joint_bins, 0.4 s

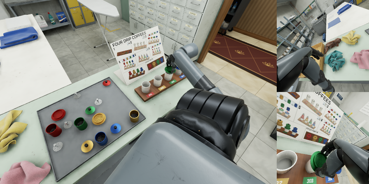R joints -25 42 37 98 39 -62 17, 330 -717 120, 2 -1 -100, 74 -68 2, 53, tips 17 12 124, 27 82 124, 6 81 124, -14 42 56. L joints -13 64 41 131 67 -94 28, 429 465 364, 0 0 -100, -98 -19 0, 96, tips 17 13 122, 29 -106 123, 6 -107 125, -18 -107 121. Torso joints 769. Base. Head -52 50. Camera 97 -60 659, 39 -50 -77, -79 -62 0

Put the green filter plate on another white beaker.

131 126 123 121 125 134 127 102 128 128 128 128 128 128 128 128 128 128 128 128 128 128 128 128 128 128 128 255 128 128 128 128 128 128 128 128 128 128 128 128 128 128 128 128 128 128
